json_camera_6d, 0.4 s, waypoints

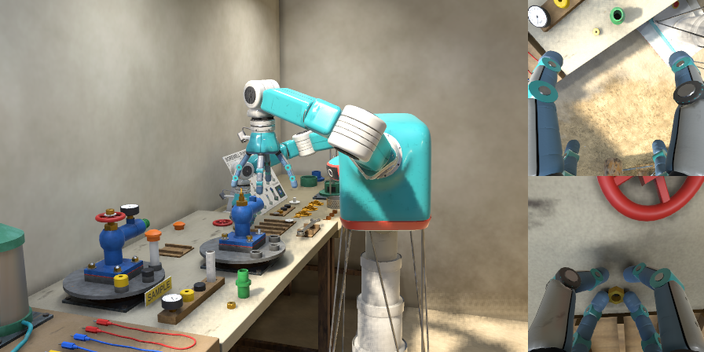R -79 186 2186, 1 98 19, 94 -7 33, 26, tips 0 -19 123, 20 0 123, 0 20 123, -20 0 124. L 0 18 1392, 2 98 19, 15 -19 97, 126, tips 0 73 123, 73 0 123, 0 -73 123, -73 0 123. Base. Camera 605, -2 -98 -19
{"right": {"position": [-0.079, 0.186, 2.186], "rotation": [-0.341, -0.173, 0.924, 0.940, -0.072, 0.333], "gripper": 0.026, "thumb": [0.000, -0.019, 0.123], "index": [0.020, 0.000, 0.123], "middle": [0.000, 0.020, 0.123], "ring": [-0.020, 0.000, 0.124]}, "left": {"position": [0.000, 0.018, 1.392], "rotation": [-0.989, -0.006, 0.148, 0.146, -0.188, 0.971], "gripper": 0.126, "thumb": [0.000, 0.073, 0.123], "index": [0.073, 0.000, 0.123], "middle": [0.000, -0.073, 0.123], "ring": [-0.073, 0.000, 0.123]}, "base": [0.000, 0.000, 0.000]}

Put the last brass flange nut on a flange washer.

{"right": {"position": [-0.079, 0.171, 2.183], "rotation": [-0.340, -0.174, 0.924, 0.940, -0.070, 0.333], "gripper": 0.024, "thumb": [0.000, -0.019, 0.123], "index": [0.020, 0.000, 0.123], "middle": [0.000, 0.018, 0.123], "ring": [-0.019, 0.000, 0.123]}, "left": {"position": [0.001, 0.017, 1.391], "rotation": [-0.989, -0.007, 0.147, 0.146, -0.188, 0.971], "gripper": 0.126, "thumb": [0.000, 0.073, 0.123], "index": [0.073, 0.000, 0.123], "middle": [0.000, -0.073, 0.123], "ring": [-0.073, 0.000, 0.123]}, "base": [0.000, 0.000, 0.000]}
